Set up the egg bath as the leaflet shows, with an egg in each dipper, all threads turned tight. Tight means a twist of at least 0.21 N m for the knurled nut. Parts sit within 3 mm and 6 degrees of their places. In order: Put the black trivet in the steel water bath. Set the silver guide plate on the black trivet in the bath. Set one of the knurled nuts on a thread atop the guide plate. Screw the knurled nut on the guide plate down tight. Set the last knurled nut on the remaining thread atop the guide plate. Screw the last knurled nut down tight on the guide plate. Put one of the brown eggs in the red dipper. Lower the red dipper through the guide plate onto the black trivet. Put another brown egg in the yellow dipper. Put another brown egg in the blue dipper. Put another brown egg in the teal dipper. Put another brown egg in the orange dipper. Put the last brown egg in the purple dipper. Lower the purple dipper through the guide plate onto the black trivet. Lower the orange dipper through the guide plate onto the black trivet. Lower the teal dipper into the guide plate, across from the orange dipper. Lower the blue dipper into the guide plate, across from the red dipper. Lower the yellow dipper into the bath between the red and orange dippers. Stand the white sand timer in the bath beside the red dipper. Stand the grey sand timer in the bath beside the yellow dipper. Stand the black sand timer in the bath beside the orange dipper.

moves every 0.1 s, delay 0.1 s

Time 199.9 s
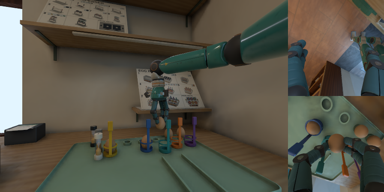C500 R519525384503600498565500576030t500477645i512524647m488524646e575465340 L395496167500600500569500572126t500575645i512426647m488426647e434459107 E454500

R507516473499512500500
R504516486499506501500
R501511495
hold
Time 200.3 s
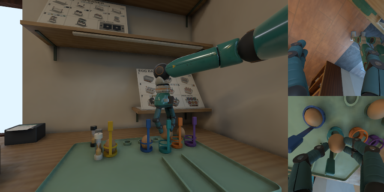C500 R522532374503600496576500566030t500477645i512524647m488524646e583463337 L395496167500600500569500572126t500575645i512426647m488426647e434459107 E454500

hold
hold
R500503499
R500508498
R500512498
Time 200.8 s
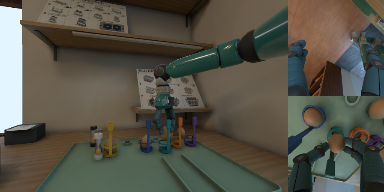C500 R522533374503600496576500566030t500477645i512524647m488524646e583463337 L395496167500600500569500572126t500575645i512426647m488426647e434459107 E454500

R500513498
R500513499
R500511500
R500509500
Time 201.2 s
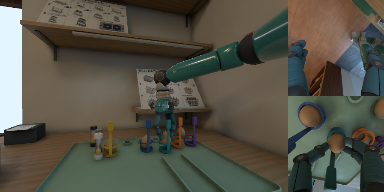C500 R522538373503600496575500566030t500477645i512524647m488524646e583464337 L395496167500600500569500572126t500575645i512426647m488426647e434459107 E454500

R500506500
R500503500
hold
hold
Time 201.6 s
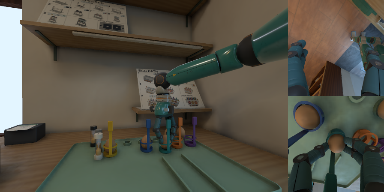C500 R522541373503600496576500566030t500477645i512524646m488524646e583465337 L395496167500600500569500572126t500575645i512426647m488426647e434459107 E454500

hold
R500500500
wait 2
Rt500504499i500497499m500497500
Rt500499500i500499500m500499500
Rt500498500i500502500m500502500
Rt500497500i500503500m500503500
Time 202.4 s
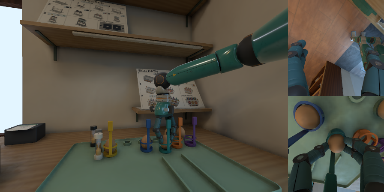C500 R522541373503600496575500566031t500476646i512524646m488524647e583465337 L395496167500600500569500572126t500575645i512426647m488426647e434459107 E454500

Rt500497500i500505500m500504500
Rt500497500
hold
Rt500498500i500501500
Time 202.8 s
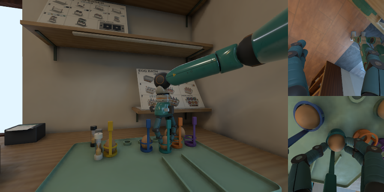C500 R522541373503600496575500566038t500472646i512528647m488527647e583465337 L395496167500600500569500572126t500575645i512426647m488426647e434459107 E454500

Rm500501500
hold
Rt500499500
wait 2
R500492500
R500484502t500497500i500503500m500504500
R503478511500496500500
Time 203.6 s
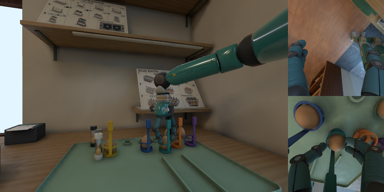C500 R522540373503600496576500566042t500470646i512529647m488528647e583465337 L395496167500600500569500572126t500575645i512426647m488426647e434459107 E454500

R507475521500491500500m500503500
R511473533500486500500
R514472543500482500500
R516475548500480500500e480500508
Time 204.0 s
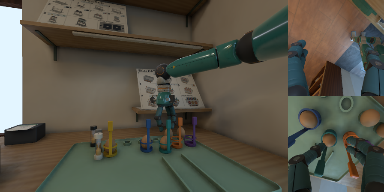C500 R525529382503600497567500574047t500467646i512531647m488532647e581463337 L395496167500600500569500572126t500575645i512426647m488426647e434459107 E454500

R516481547501480500500
R513500537501484500500
R509520524501489500500
R505526513501494499500
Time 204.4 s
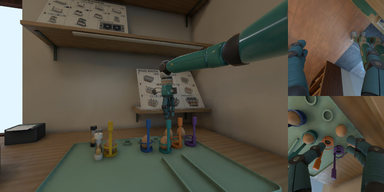C500 R531522400503600498545501589047t500467646i512532647m488532647e573465341 L395496167500600500569500572126t500575645i512426647m488426647e434459107 E454500

R502520505
R500510501
R499503500
hold
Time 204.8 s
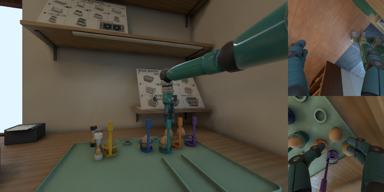C500 R532530404504600498540500592047t500467646i512532647m488532647e570469342 L395496167500600500569500572126t500575645i512426647m488426647e434459107 E454500

hold
R500507500
R499514499
R499519499
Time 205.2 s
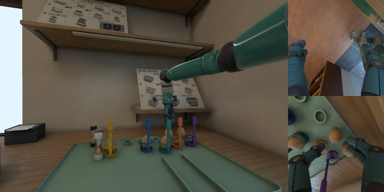C500 R532531404503600499540500592047t500467646i512532647m488532647e570469342 L395496167500600500569500572126t500575645i512426647m488426647e434459107 E454500

R499520500
R499519500
R499516499
R500509499
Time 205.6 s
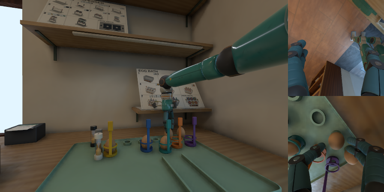C500 R531540404504600499540500592047t500467646i512532647m488532647e570473342 L395496167500600500569500572126t500575645i512426647m488426647e434459107 E454500

hold
hold
Rt500504500i500496500m500496500
Rt500512500i500488500m500488500
Rt500504500i500497500m500497500
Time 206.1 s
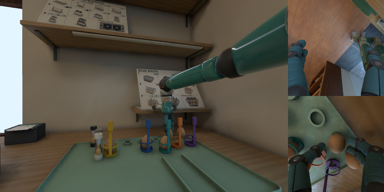C500 R531542403504600499540500592047t500468646i512531647m488531647e570473342 L395496167500600500569500572126t500575645i512426647m488426647e434459107 E454500

Rt500502500i500498500m500498500
Rt500501500i500499500m500499500
Rt500506499i500495499m500495499
Rt500509498i500493499m500493499
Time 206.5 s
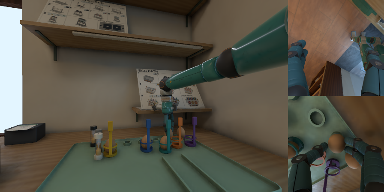C500 R531542403504600499540500592036t500473646i512526647m488526647e570473342 L395496167500600500569500572126t500575645i512426647m488426647e434459107 E454500

Rt500509497i500493498m500493498
hold
hold
Rt500507498
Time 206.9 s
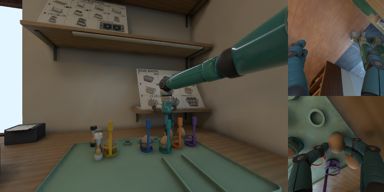C500 R531542403504600499540500592031t500476645i512524646m488524646e570473342 L395496167500600500569500572126t500575645i512426647m488426647e434459107 E454500

hold
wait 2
R500492500
R500485499500501500500
R502478494500509500500
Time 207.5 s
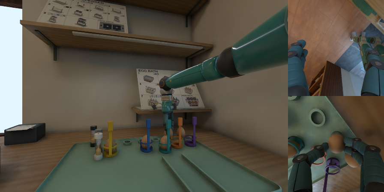C500 R531540403503600499540500592031t500476645i512524646m488524646e570473342 L395496167500600500569500572126t500575645i512426647m488426647e434459107 E454500

R504477487500518500500
R506483480500528500500
R508493474500535500500
R509498472499539500500
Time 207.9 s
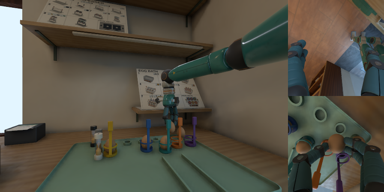C500 R533532397503600498566500575031t500476645i512524646m488524646e576468340 L395496167500600500569500572126t500575645i512426647m488426647e434459107 E454500

R509500473499539500500
R507500477499533500500
R505500482499525500500
R503500490499514500500
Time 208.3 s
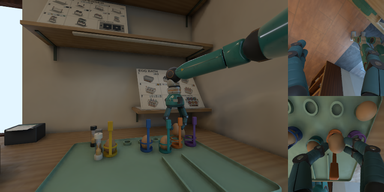C500 R537532386502600495595500532031t500476645i512524646m488524646e586462335 L395496167500600500569500572126t500575645i512426647m488426647e434459107 E454500

hold
R500500500
hold
R499500500
R498504501
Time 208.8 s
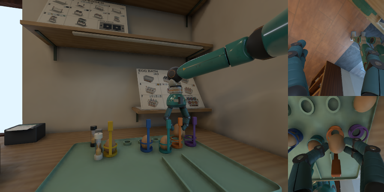C500 R537532384501600494597500524031t500476645i512524646m488524646e588461334 L395496167500600500569500572126t500575645i512426647m488426647e434459107 E454500

R497509501
R498514500
R499515500
R499513500
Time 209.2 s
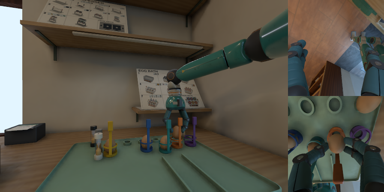C500 R536536385501600494597500525031t500476645i512524646m488524646e587463335 L395496167500600500569500572126t500575645i512426647m488426647e434459107 E454500

R500510500
R500505500501500500500
hold
hold
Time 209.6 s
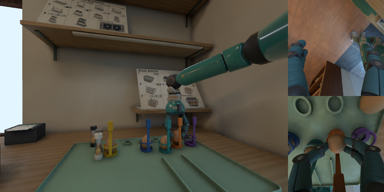C500 R536540385501600495597500525031t500476645i512524646m488524646e586464336 L395496167500600500569500572126t500575645i512426647m488426647e434459107 E454500

hold
R501500500
R502500499
hold
hold
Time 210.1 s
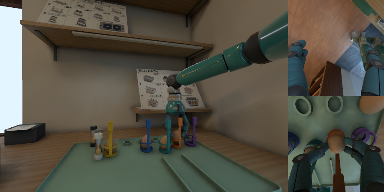C500 R536540384501600495597500525031t500476645i512524646m488524646e587464335 L395496167500600500569500572126t500575645i512426647m488426647e434459107 E454500

hold
Rt500504499i500497499m500497499
Rt500501500i500499500m500499500
Rt500498500i500502500m500502500
Rt500497500i500503500m500503500
Rt500496500i500504500m500504500
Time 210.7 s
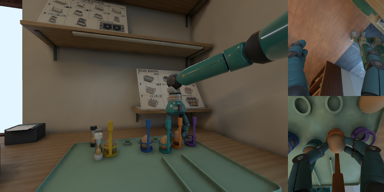C500 R537540384501600495597500525033t500475646i512525646m488525646e587464335 L395496167500600500569500572126t500575645i512426647m488426647e434459107 E454500

Rt500496500i500503500m500503500
hold
hold
Rt500499500
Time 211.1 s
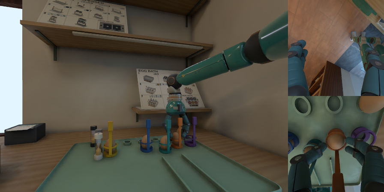C500 R537540384501600495597500525041t500470645i512529646m488528646e587464335 L395496167500600500569500572126t500575645i512426647m488426647e434459107 E454500

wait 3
R500494500
R500489500
R500486500
R500487501
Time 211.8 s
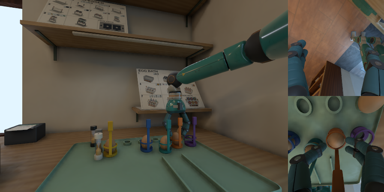C500 R537538384501600495597500525041t500470645i512529646m488528646e587463335 L395496167500600500569500572126t500575645i512426647m488426647e434459107 E454500

R502489504
R503493507
R505497510
R506499512
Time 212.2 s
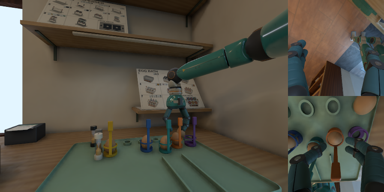C500 R537533386501600495597500525041t500470645i512529646m488528646e587462335 L395496167500600500569500572126t500575645i512426647m488426647e434459107 E454500

R506500513
R506501512
R505503509
R504505506
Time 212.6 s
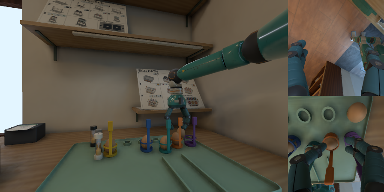C500 R540533391501600495597500525041t500470645i512529646m488528646e585464336 L395496167500600500569500572126t500575645i512426647m488426647e434459107 E454500

R502507503
R501508501
R500509500
R500509500
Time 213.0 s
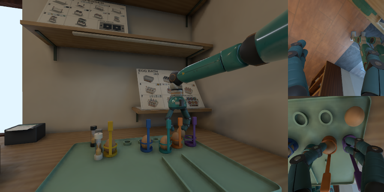C500 R541536393501600495597500525041t500470645i512529646m488528646e584465337 L395496167500600500569500572126t500575645i512426647m488426647e434459107 E454500

R500506500e498497501
R500503499e499497500
R501499498500500500500
R502500497
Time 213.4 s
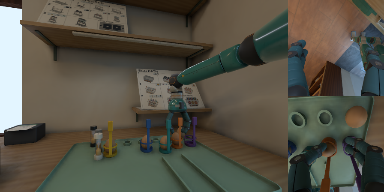C500 R541538393501600495597500525041t500470645i512529646m488528646e584465337 L395496167500600500569500572126t500575645i512426647m488426647e434459107 E454500

R501498498
R501499498
R501499498
R501499498
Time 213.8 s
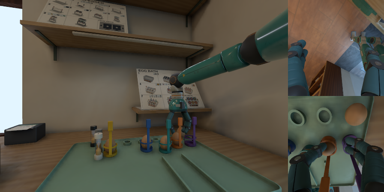C500 R541538392501600495597500525042t500470645i512529646m488528646e585464336 L395496167500600500569500572126t500575645i512426647m488426647e434459107 E454500

R501498497
hold
hold
hold
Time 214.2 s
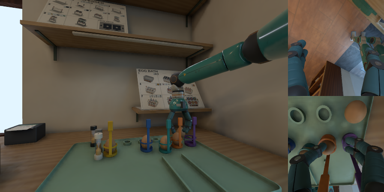C500 R542537391501600495597500525042t500470645i512529646m488528646e586464336 L395496167500600500569500572126t500575645i512426647m488426647e434459107 E454500

R500497501
R499494502
R499492502
R499492500
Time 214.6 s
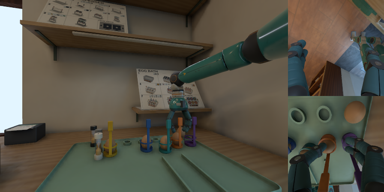C500 R542536391501600495597500525042t500470645i512529646m488528646e586463336 L395496167500600500569500572126t500575645i512426647m488426647e434459107 E454500

R498493497
R496495494
R494497492
R492499491
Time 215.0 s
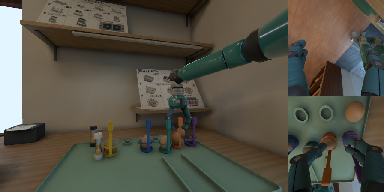C500 R541533390501600495597500525042t500470645i512529646m488528646e586462335 L395496167500600500569500572126t500575645i512426647m488426647e434459107 E454500

R492500490
R493500491
R494503492
R496506494
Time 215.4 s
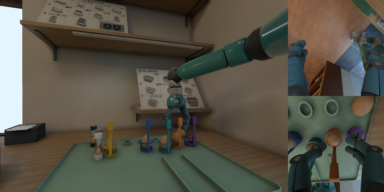C500 R538533386501600495597500525042t500470645i512529646m488528646e587462335 L395496167500600500569500572126t500575645i512426647m488426647e434459107 E454500

R498510497
R499512500
R500512500
R500511500
